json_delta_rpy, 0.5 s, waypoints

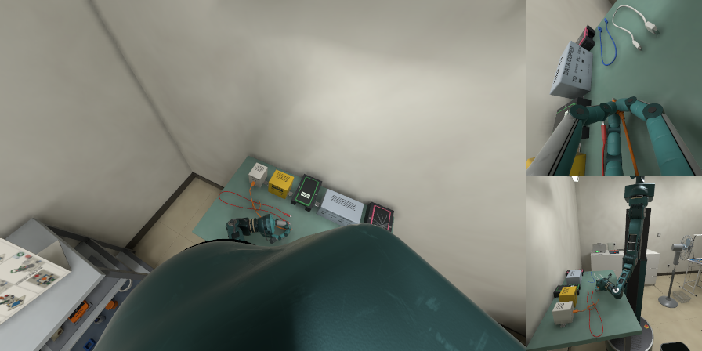R 202 -276 48, -51 -70 -50, 21 46 -86, 0, tips 0 -3 150, 10 5 151, -9 5 150. Base. Head -38 57. Camera 85 -43 858, 43 -33 -84, -61 -79 0

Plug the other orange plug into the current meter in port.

{"arm": {"position": {"x": 55.1, "y": -9.0, "z": 33.8}, "rotation": {"roll": 11.5, "pitch": 21.6, "yaw": 20.6}, "grip": 0.08, "thumb": {"thumb_x": 0.0, "thumb_y": 12.9, "thumb_z": -8.2}, "index": {"index_x": -24.5, "index_y": -13.7, "index_z": -18.7}, "middle": {"middle_x": 23.3, "middle_y": -12.6, "middle_z": -17.4}}}
